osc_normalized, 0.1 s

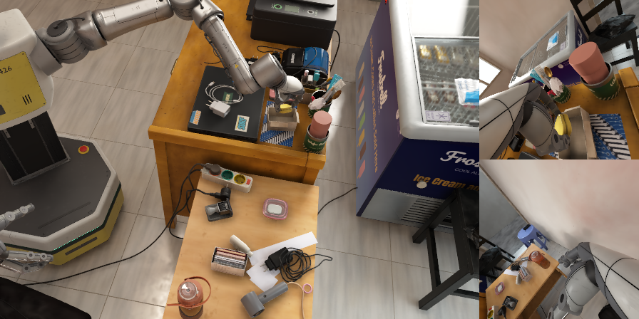R 650 -62 358, -9 81 -58, 91 -17 -38, 104, tips 9 -10 133, 25 112 135, 7 113 135, -11 113 131. L 550 758 219, -14 2 -99, -17 -98 0, 23, tips 14 -23 134, 17 -76 135, 7 -48 68, -11 -47 60. Camera 1209 10 1212, -45 39 -80, 58 81 7

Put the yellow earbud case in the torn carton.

[0.000, 0.000, 0.000, 0.000, 0.000, 0.000, -1.00, 0.000, 0.000, 0.000, 0.000, 0.000, 0.000, 0.000, 0.000, 0.000, 0.000, 0.000, 0.000, -0.003, -0.007, -0.027, -0.001, 0.001, -0.007, 0.85, 0.000, 0.000, 0.000, 0.000, 0.000, 0.000, 0.000, 0.000, 0.000, 0.000, 0.000, 0.000]
